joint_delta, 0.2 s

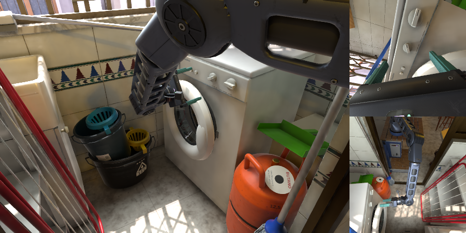R joints -23 81 -24 61 -67 79 17, 1053 -122 761, 15 -99 0, -50 -8 -86, 110. Camera 377 308 1123, 75 -38 -54, -46 -89 -2

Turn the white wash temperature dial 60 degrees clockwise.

R499501501497501503498500
